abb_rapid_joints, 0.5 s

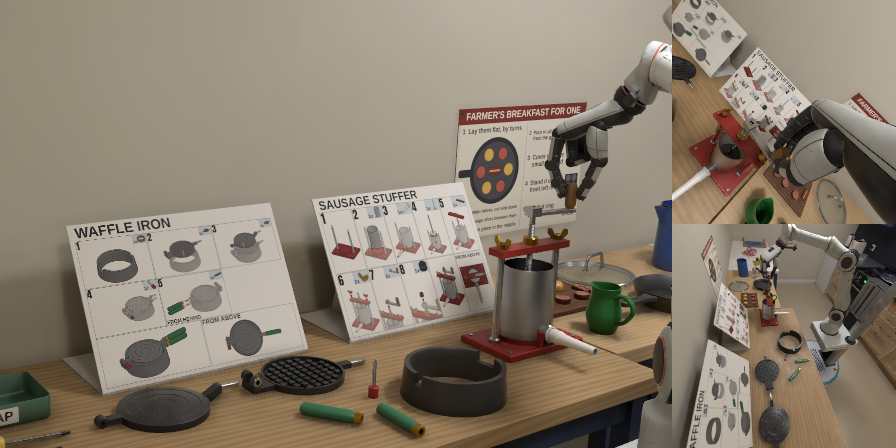R joints 44 9 79 9 88 -92, 554 -286 313, 3 1 -100, 95 31 3, 12, tips 21 50 176, 34 85 178, 9 83 178, -14 61 80, -31 59 72. Torso joints 445. Base. Camera -680 1251 691, 77 -59 -24, -60 -80 4
MoveAbsJ [43.8,9.4,78.6,9.1,88.4,-92.0], vmax, fine, tool0;
g_MoveTo 12.4;
Set_thumb [21.3,50.2,176.2];
Set_index [33.7,84.7,177.6];
Set_middle [9.0,83.0,177.6];
Set_ring [-14.3,60.6,79.7];
Set_little [-31.0,59.4,72.3];
Set_torso [444.9];
Set_base [0.0,0.0,0.0];

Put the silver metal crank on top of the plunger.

MoveAbsJ [43.7,8.9,81.1,10.1,86.1,-91.7], vmax, fine, tool0;
g_MoveTo 0.2;
Set_thumb [23.9,72.1,169.0];
Set_index [30.9,71.1,172.8];
Set_middle [8.8,73.7,173.9];
Set_ring [-14.8,60.6,80.1];
Set_little [-30.5,59.4,72.3];
Set_base [-0.2,0.1,0.0];
